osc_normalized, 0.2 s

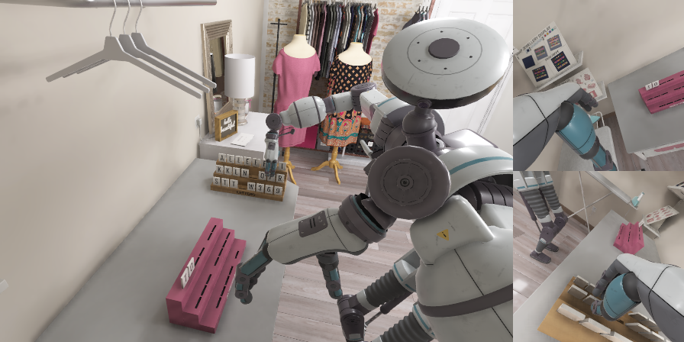R 437 -619 132, -2 -13 -99, 20 97 -13, 12, tips 21 42 154, 29 72 155, 6 75 154. L 459 380 495, -1 -1 -100, -100 1 1, 119, tips 21 14 152, 30 -130 154, 6 -130 154. Base. Camera 529 699 894, -1 -87 -50, -100 -2 5

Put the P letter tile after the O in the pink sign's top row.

[0.000, -0.003, -0.031, 0.000, 0.000, 0.000, 0.97, 0.000, 0.015, 0.000, 0.000, -0.028, 0.001, 0.000, -0.019, 0.000, 0.000, 0.000, 0.000, 0.000, 0.000, 0.000, -1.00, 0.000, 0.000, 0.000, 0.000, 0.000, 0.000, 0.000, 0.000, 0.000, 0.000, 0.000, 0.000]
